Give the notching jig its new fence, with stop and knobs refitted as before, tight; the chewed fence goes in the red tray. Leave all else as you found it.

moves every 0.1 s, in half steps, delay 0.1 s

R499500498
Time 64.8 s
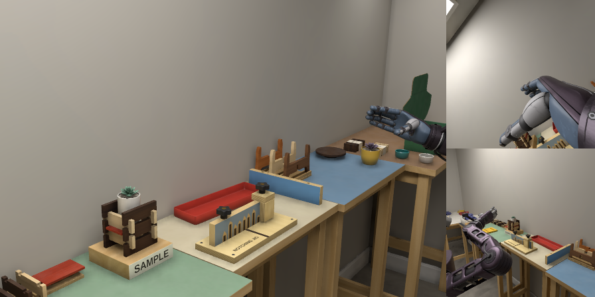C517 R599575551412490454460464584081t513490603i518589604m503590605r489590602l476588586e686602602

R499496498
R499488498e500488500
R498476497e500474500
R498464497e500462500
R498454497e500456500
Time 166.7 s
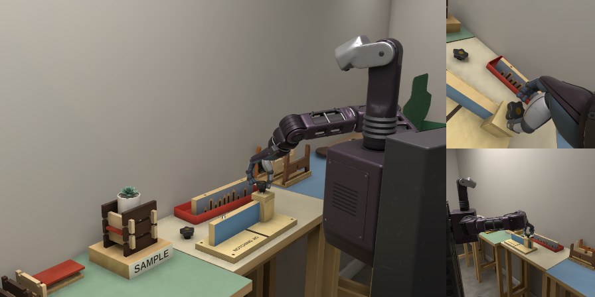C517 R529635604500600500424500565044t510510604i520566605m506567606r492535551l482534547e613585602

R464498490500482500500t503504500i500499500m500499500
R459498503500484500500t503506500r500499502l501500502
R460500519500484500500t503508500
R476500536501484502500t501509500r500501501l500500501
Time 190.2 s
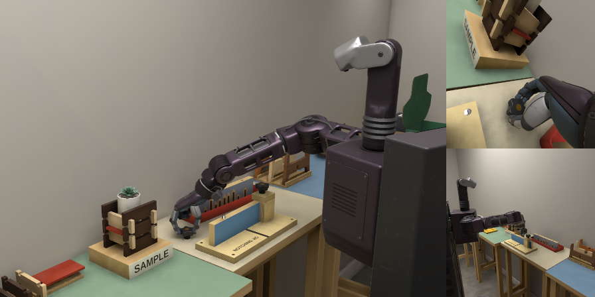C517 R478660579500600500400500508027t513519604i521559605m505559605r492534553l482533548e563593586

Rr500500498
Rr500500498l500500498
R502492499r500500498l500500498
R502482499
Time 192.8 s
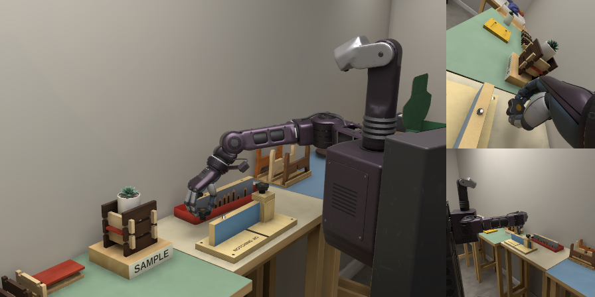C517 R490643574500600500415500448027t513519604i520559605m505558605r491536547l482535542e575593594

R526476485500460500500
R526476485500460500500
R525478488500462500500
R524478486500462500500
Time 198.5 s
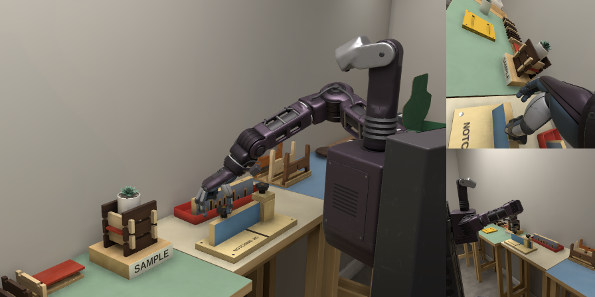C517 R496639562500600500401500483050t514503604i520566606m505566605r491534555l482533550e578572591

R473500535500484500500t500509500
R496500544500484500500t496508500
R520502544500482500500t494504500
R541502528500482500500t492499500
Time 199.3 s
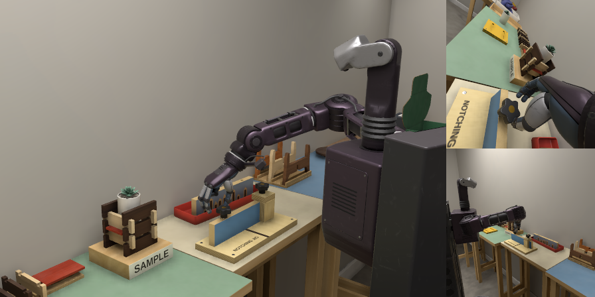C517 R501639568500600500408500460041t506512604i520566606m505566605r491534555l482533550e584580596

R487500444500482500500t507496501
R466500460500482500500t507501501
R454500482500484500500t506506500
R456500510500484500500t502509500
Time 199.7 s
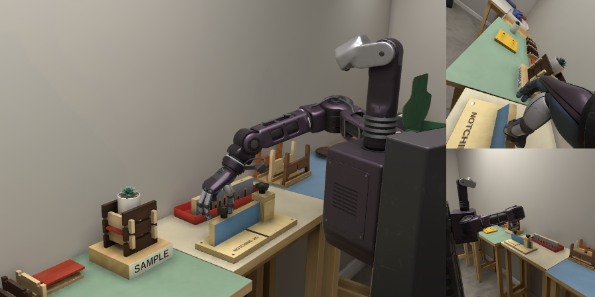C517 R497639560500600500413500450051t518502605i520566606m505566605r491534555l482533550e577582594

R465502531500484500500t497511500
R491502544500482500500t494508500
R517504547500482500500t492503500
R539504534500482500500t492498500
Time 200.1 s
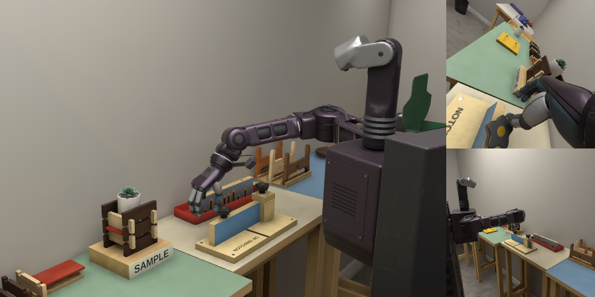C517 R494639566500600500420500440032t516521604i520566606m505566605r491534555l482533550e576589594

R554504512500484500500t494492500
R552502484502484499500t497490500e534498515
R543500459502482499500t503490501e519488507
R519500446500482500500t506494501
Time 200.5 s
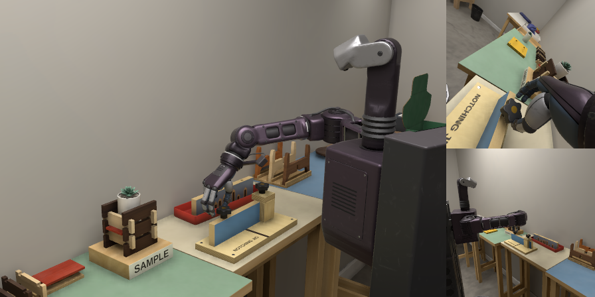C517 R502640567500600500426500433041t505513603i520566606m505566605r491534555l482533550e581590597

R494500444499484498500t508498501
R471500460499484498500t508503501
R455500480500484500500t505507500
R455502504500484500500t500510500
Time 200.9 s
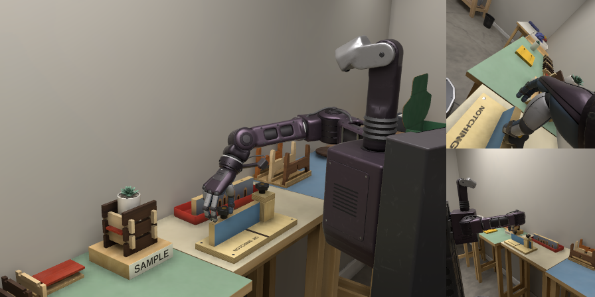C517 R499640558500600500435500424049t520504604i520566606m505566605r491534555l482533550e575590594

R463502527500484500500t495510500
R487502545500486500500t493506500
R510502551t491501500
R532502541t492496500
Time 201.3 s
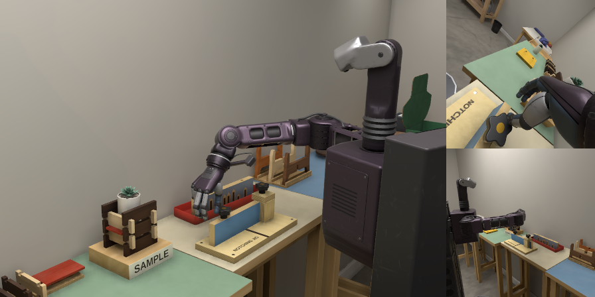C517 R495640564500600499442499419032t514521603i520566606m505566605r491534555l482533550e572594592

R548504521t495492501e544492523
R546502500t499490501e539488519
R534500487t504491501e529494514
R519500485t507494501
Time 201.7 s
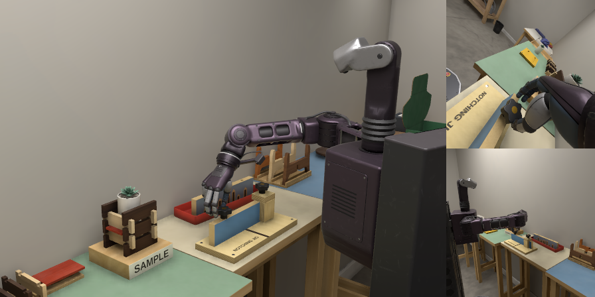C517 R502640566500600500442499418042t506512604i520566606m505566605r491534555l482533550e579593596

R508500490t508497501
Rt508499501
Rt507502500
Rt505504500
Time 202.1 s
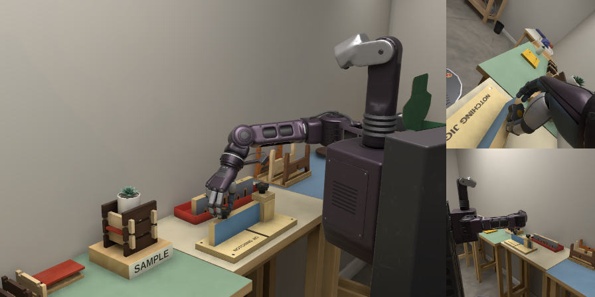C517 R503640566500600500442500419047t512507605i520566606m505566605r491534555l482533550e580593596

Rt504505500
Rt503505500
Rt502506500
Rt501507500
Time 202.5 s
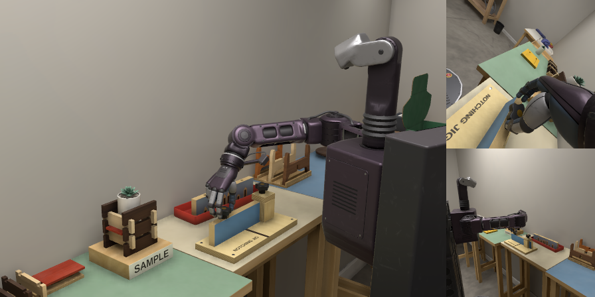C517 R503640566500600500442500419045t514508605i520566606m505566605r491534555l482533550e580593596

hold
Rt501507500
Rt500507500
Rt500508499
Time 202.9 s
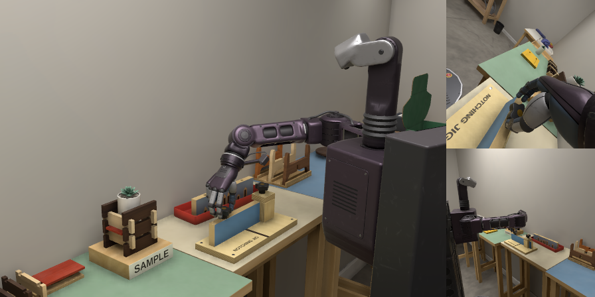C517 R504640566500600500442500419044t514510605i520566606m505566605r491534555l482533550e580593596

hold
R498498497t499504499i500499499
R496498505500502500500t500513498i500493499m500495499r500500499l501500499
R496498512500506500500t500524496i499488498m500489498r500500497l501500498
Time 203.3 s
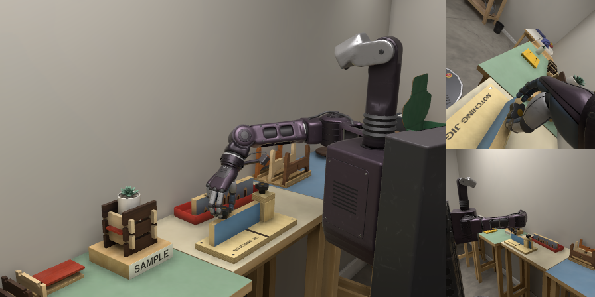C517 R504640566500600499442500419040t514511604i520564605m505565605r491534555l482533550e580593596

R499500513t502535489i498483496m500484495
R500500507500506500500t503536486i498485496m500485495l501500498
R499498503503506501500t502528490i499489497r500500498l501500498
R499498503503506501500t500519495i499492498m500488497r500500498
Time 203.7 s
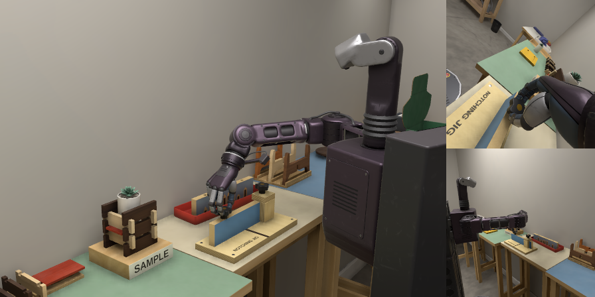C517 R504640568500600499438499421025t515521603i519556604m505562604r492534552l483533547e581593597

Rt499513497i499494499m500490498r500500498l500500498
R499500503500502500500t498508499i499496500m500492499r500500498l500500498
Rt498504499i500498500m500493499r500500498
Rt499516495i499492498m500486495r500501498l500501498
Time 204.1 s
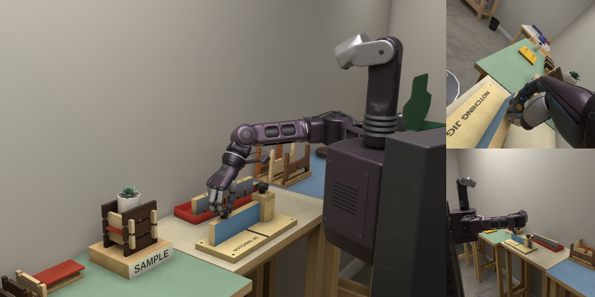C517 R504640568500600499437499422027t514520604i520557605m505562605r492534550l482533545e582593597

Rt501530488i498485495m500479492l500501499
Rt502536484i497482494m500477490l500501499
Rt503537483i497481493m499475490r500501499l500501499
R501500502502524499500m499475489
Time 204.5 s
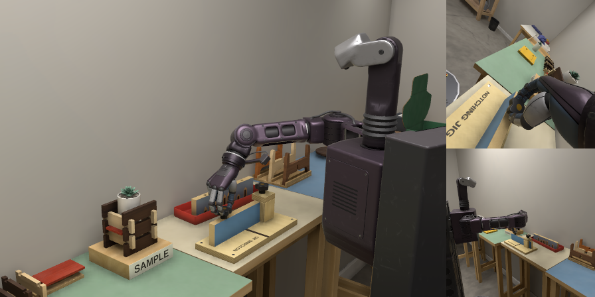C517 R504640568500600499437499422025t515521604i519556605m504561605r492535548l482535544e582593597

R501500502502558499500t502537482i498481493r500501499
R501500502502582499500e533436507
R504500502500588500500
R504500502500588500500
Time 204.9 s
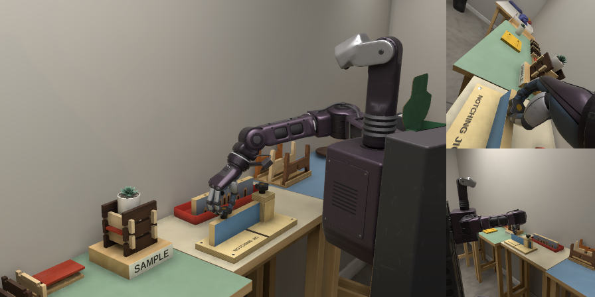C517 R504640568500600500409500458024t511521604i522554604m509562605r492536547l482535543e586582598

R503502501500586500500t508537482i496484494m495473488e497450488
R503502501500580500500
R502500503500564500500
R501500502500546500500t512538480i494479492m500475488
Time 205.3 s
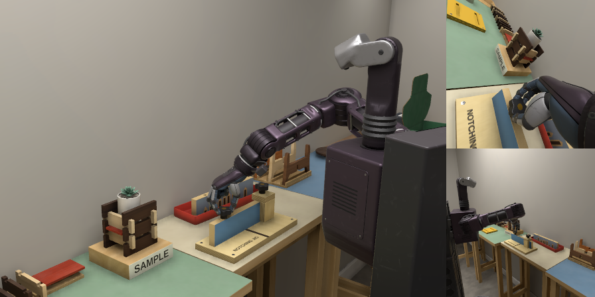C517 R504640568500600500400500505020t509523603i523555605m503558605r492536547l482535543e585576596

R501500502500526500500
hold
Rt513538480m501477489
R499500503502502499500i495477490
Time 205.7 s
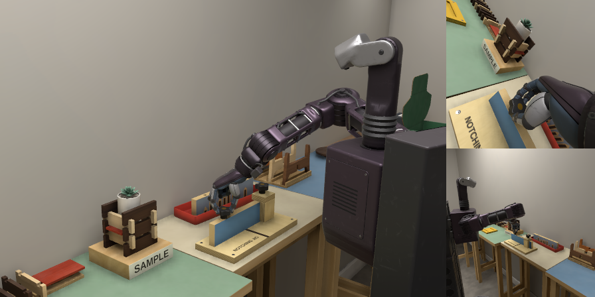C517 R504640568499600499402499519021t509524604i521555605m503558605r492536547l482535543e584576596

Rt513537482i496478491m502477490
R501500504502492499500t507519494i499489497m503488496
R501500504502478499500t499501500i501500500m502501500
R499500503502476499500t498499499i499503500m502505500
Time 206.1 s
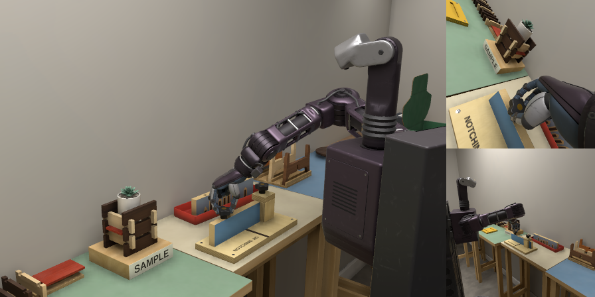C517 R504640568500600500401500512022t512522604i522556605m501556605r492536547l482535543e585576596

Rt497497499i499504500m501506500
Rt498489499i500510499m501513500r500500501l500500501
Rt499484500i499516500m502519501r500497503l501498503
Rt501487500i498515499m504514500r500499505
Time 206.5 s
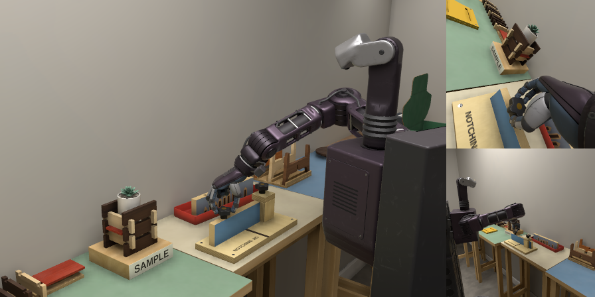C517 R504640568500600500400500507044t510512604i522567605m502570605r492535549l482535544e585576596

Rt502495501i498506500m503502500r500499503l500499502
Rt502501501i499499500m502496500r500500502l500500501
Rr500500502l500500501
Ri500498500m500498500l500500501
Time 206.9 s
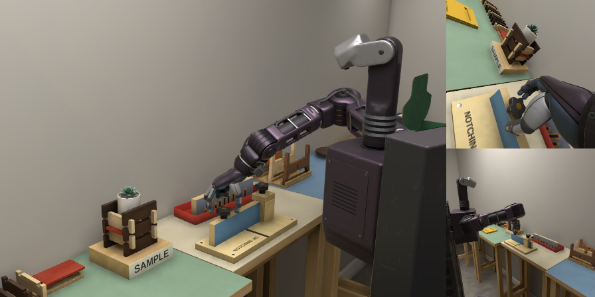C517 R504640568500600500400500507051t512508605i520572605m505572605r492534553l482533547e585576596

Rr500500502l500500501
R501500497500492500500i500499500r500500502l500500501
R501500497500480500500l500500503
R499498498500480500500
R499498498l500500501
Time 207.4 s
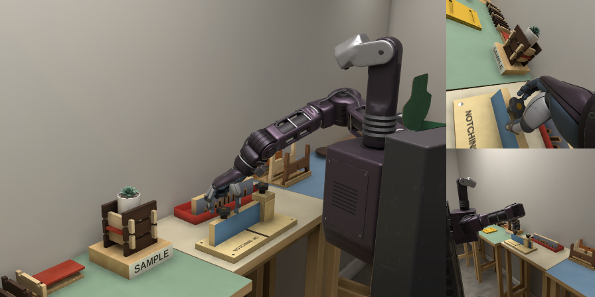C517 R504640568500600500400500499050t512508605i520571605m505571605r492534555l482533549e586576596

Rl501500500
hold
hold
R501500497500514500500t500504500i500495500m500495500
R502500499500528500500
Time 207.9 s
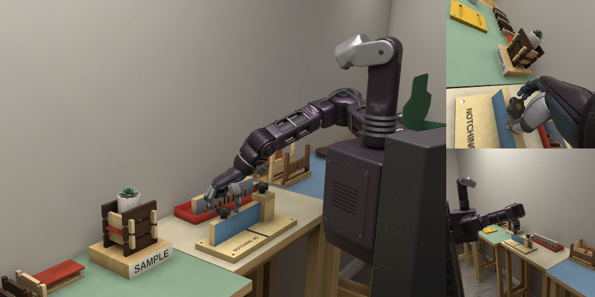C517 R504640568500600500400500497050t512508605i520571605m505571605r492534555l483533550e586576596

R501500497500524500500t500504500i500495500m500495500
Rt500504500i500495500m500495500
R501500497500502500500t500504500i500495500m500495500
Rt500504500i500501500m500495500
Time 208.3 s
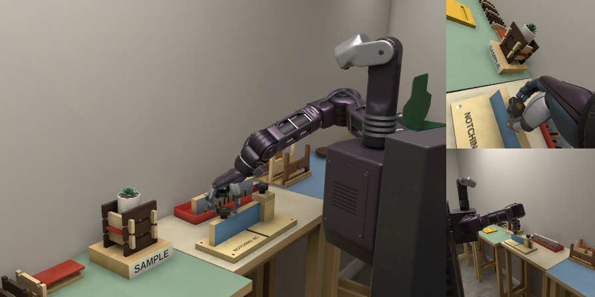C517 R504640568500600500400500510039t513513605i520565605m505564605r492534555l483533550e585576596

Rt500505500i500501500m500499500
Rt500505500m500501500
Rt500505500
Rt500505500
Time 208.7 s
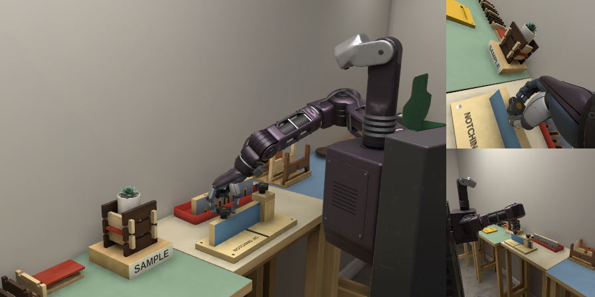C517 R504640568500600500400500510033t513519605i520566605m505564606r492534555l483533550e585576596

Rt500505500
Rt500501499m500499499
Rt501516495i499491499m500491497r500500499l500500499
Rt503530488i498483497m500484495r500500498l500500498
Rt505539480i498478494m500479492
R498498497500506500500t504535483i498481495m500482494r500500498l500500498
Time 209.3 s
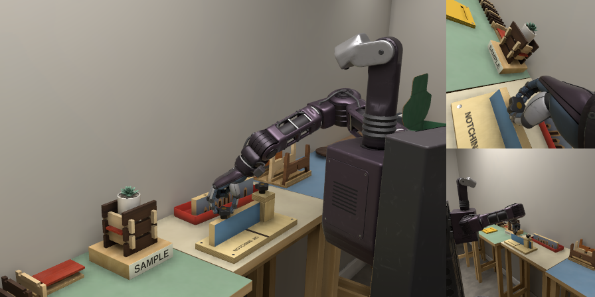C517 R504640568500600500400500510026t513524604i521563605m505562605r492534553l482533548e585576596

R499498496500542500500t502528488i498486496m500485495r500500498l500500498
R498500494502580499500i497486497r500500498e458490480
R497500495502604499500t504527489m500488496r500500498l500500498
R496498498502606499500t509530486i496483496m500486495r500500498e425466449
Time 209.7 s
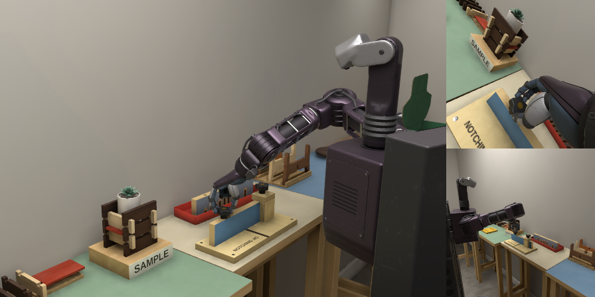C517 R504640567500600500414500551024t504525603i523562605m506560605r492534551l482533546e578575593

R500498500500586500500t515533484i495481495m499483494r500500498l500501498e436456447
R504498502500556500500t519534481i495481494m499481492r500500498e453456452
R504498502500530500500t521534481i494481494m498480492l500501498
Rt522534481r499501499
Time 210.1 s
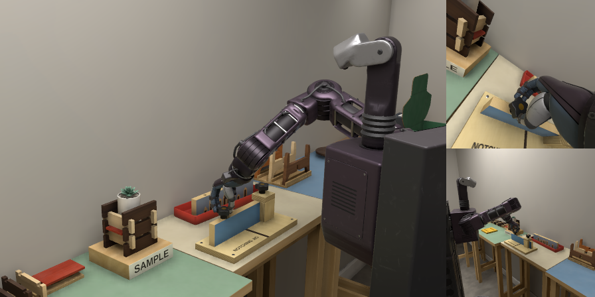C517 R503640567499600500441500581020t500528602i524560605m507561605r492534549l482534544e569569585

Rt523535480i494480493l500501499
Rt524535479i494480493r500501499
hold
Rt515520493i496489497m499489496
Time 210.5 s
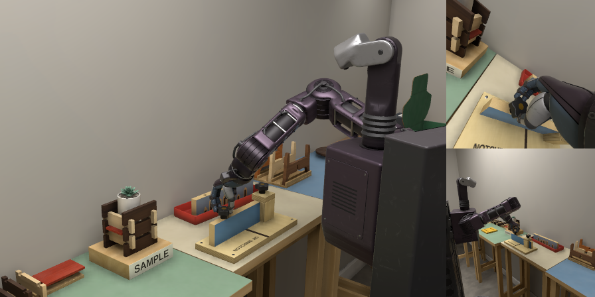C517 R503640567499600500442499581021t500526602i524560605m506561605r492535548l482535543e568568585

Rt500501500i499500500m500499500
Rt500498500i500502500m500502500r499500501
Rt500497500i500504500m500504500
Rt504486501i500510500m499510500r500500502l500499502
Rt509480502i498514500m499515500r500498503l500499503
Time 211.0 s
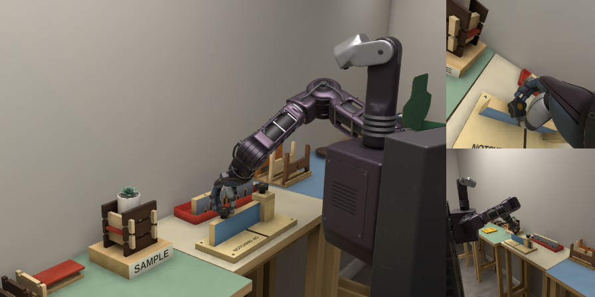C517 R504640568500600500443500582032t500521602i524566605m507566605r491535549l482535543e568568584

Rt510485502i496509500m499509500r500499505l501498504
Rt508494501i496500500m499500500l500500503
Rt505500500r500500502l500500502
Rm500496500r500500502
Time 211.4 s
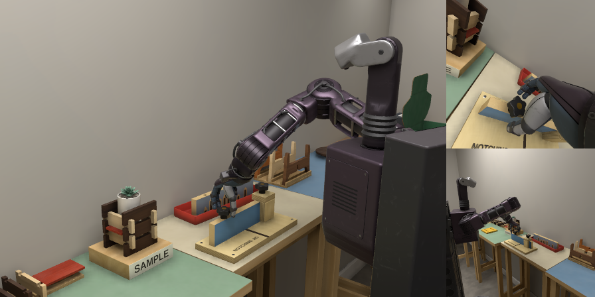C517 R504640568500600500444500583053t511507604i520572605m505572605r491533553l482534548e568568584

R502488499t502493500i500506500m500506500l500500501e503482493
R502466499i500507500l500500501e507460486
R505442497495500503500r500501501e525446491
R513426494483500511500e552454509
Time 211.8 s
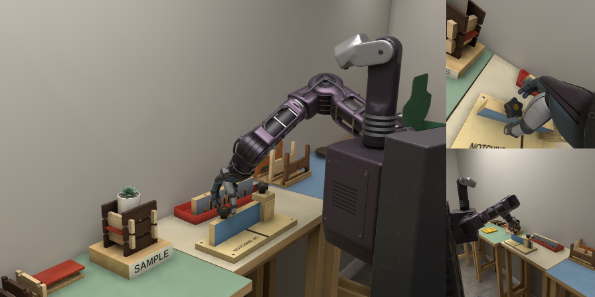C517 R504634568499600499444501583064t512501604i520578605m505578605r492533555l481534549e570562583

R520428494476500518500e571470527
R526440495471500522500e578488537
R526456495470500523500e576502538
R524462493468500524500e576518541
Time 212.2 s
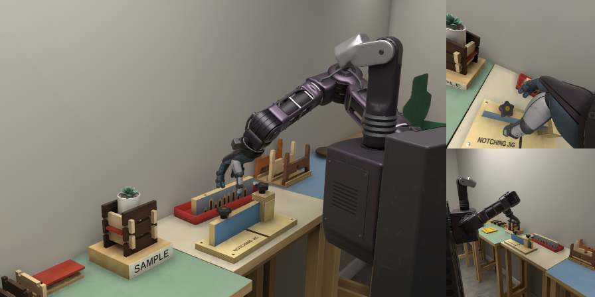C517 R508622566485597481443508582065t513500604i520578605m505578605r492534555l481534549e584559589

R524466493468500524500e573530540
R524466493468500524500e573532538
R524466493470500523500
R524466493468500521500
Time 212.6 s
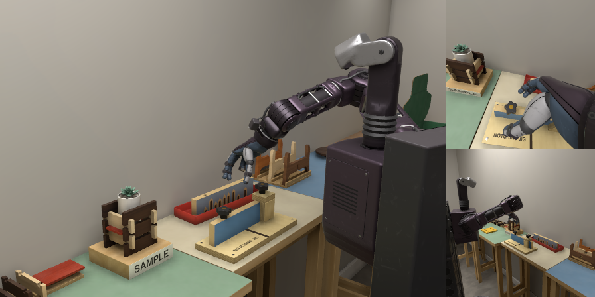C517 R513615565470587461441516579065t513500604i520578605m505578605r492534555l481534549e599564596

R524468493468500521500
R523470492471498522500
R519472492475498519500
R513480494480500513500
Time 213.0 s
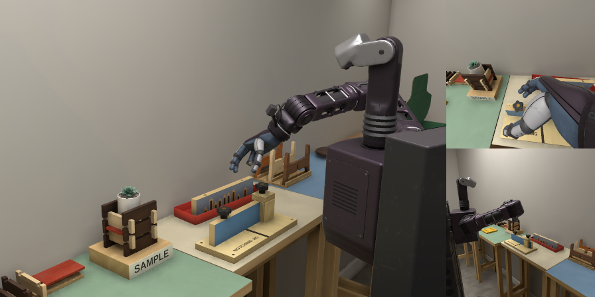C517 R517608563459572445438522575065t513500604i520578605m505578605r492534555l481534549e611570599

R507488496488500508500
R504494495493500504500
hold
hold
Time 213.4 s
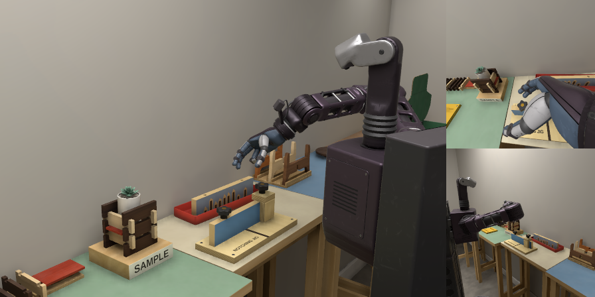C517 R518607563456567440437524574065t513500604i520578605m505578605r492534555l481534549e614572600

hold
hold
hold
hold
